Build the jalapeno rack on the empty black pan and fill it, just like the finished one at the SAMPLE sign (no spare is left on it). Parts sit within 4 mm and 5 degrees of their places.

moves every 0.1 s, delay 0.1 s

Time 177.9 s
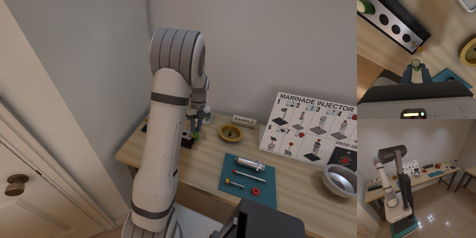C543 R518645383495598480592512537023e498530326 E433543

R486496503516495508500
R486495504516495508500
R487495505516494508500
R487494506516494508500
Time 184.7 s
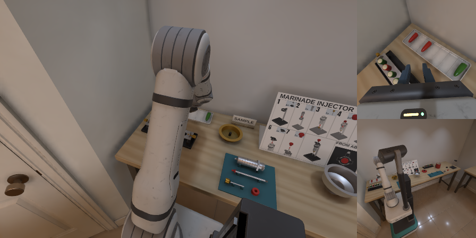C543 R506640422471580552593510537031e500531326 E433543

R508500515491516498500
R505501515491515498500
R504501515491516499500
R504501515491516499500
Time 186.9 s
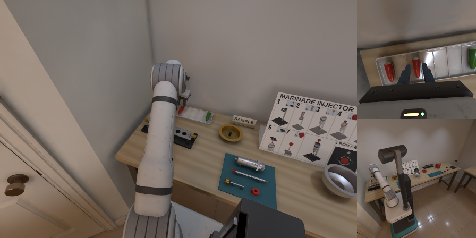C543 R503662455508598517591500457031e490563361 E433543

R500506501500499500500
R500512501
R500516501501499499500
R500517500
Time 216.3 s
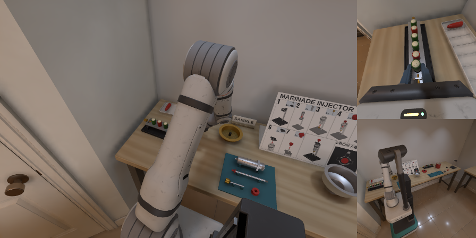C543 R507656394435571527542505590023e516540332 E433543

R500509500
R500505500
hold
hold
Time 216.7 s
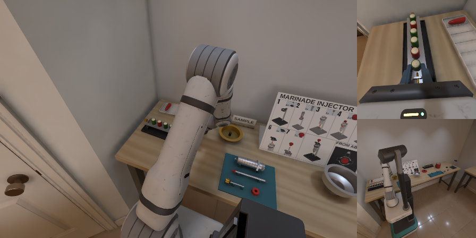C543 R507660394435571527542505590023e517541333 E433543

R500500500
hold
R500500500499500500508
hold
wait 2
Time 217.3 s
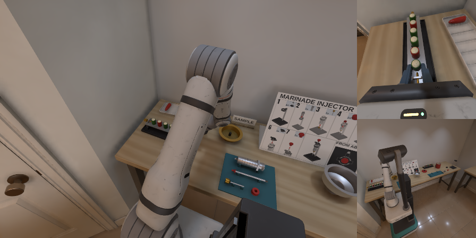C543 R507660394435571526542505590031e517541333 E433543

hold
hold
hold
hold
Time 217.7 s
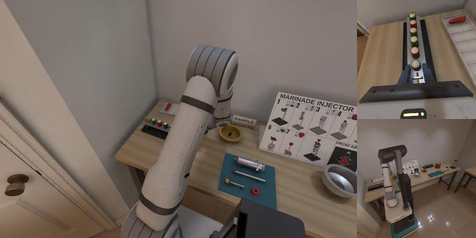C543 R507660394435571526542505590031e517541333 E433543

hold
hold
hold
hold
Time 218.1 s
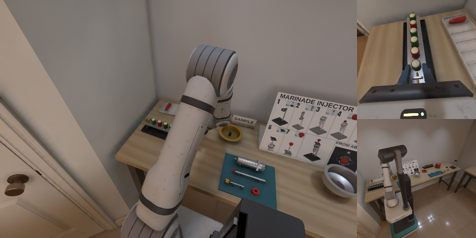C543 R507660394435571526542505590031e517541333 E433543

hold
hold
hold
hold
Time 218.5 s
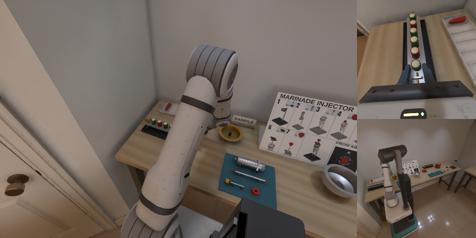C543 R507660394435571526542505590031e517541333 E433543

R499493500
R499484501
R498475504500502498500
R496469508499504496500
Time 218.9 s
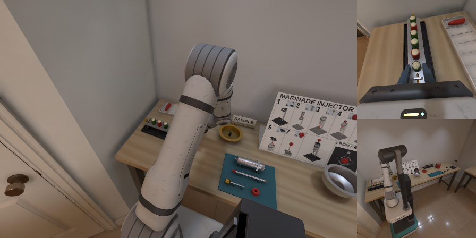C543 R507655394435572526543505590031e514538330 E433543

R491468516496508493500
R487470524495511490500
R486471528495513489500
R486471527494513489500
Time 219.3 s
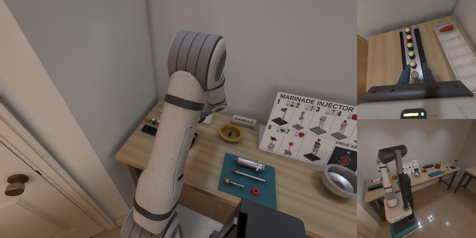C543 R503642402448580530555504584031e503530323 E433543

R488474524495512490500
R489478521496511491500
R493485515497508493500
R496490509498505496500
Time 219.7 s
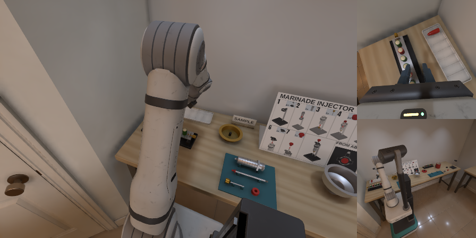C543 R497632412466589531568500573031e495527320 E433543

hold
R499498501
hold
R500500500
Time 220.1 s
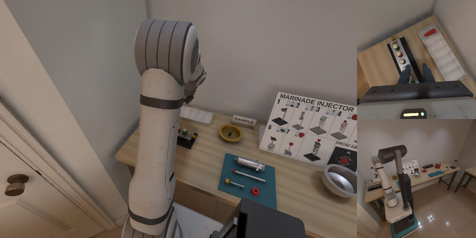C543 R497630414469590531570500571031e494527320 E433543

hold
hold
hold
hold
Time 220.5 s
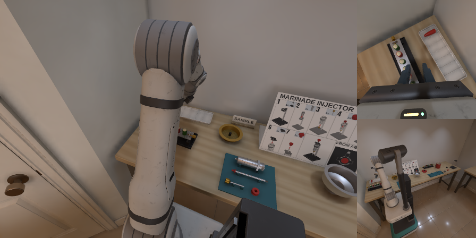C543 R497630414469590531570500571031e494527320 E433543

hold
hold
hold
hold
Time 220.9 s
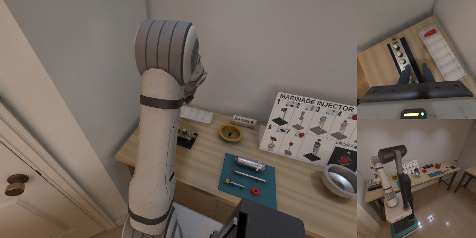C543 R497630414469590531570500571031e494527320 E433543

hold
hold
hold
hold
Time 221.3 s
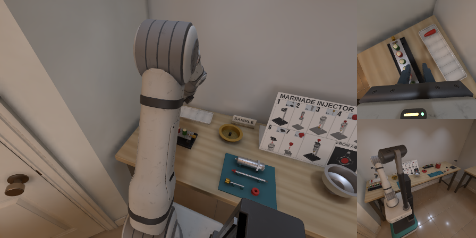C543 R497630414469590531570500571031e494527320 E433543

done
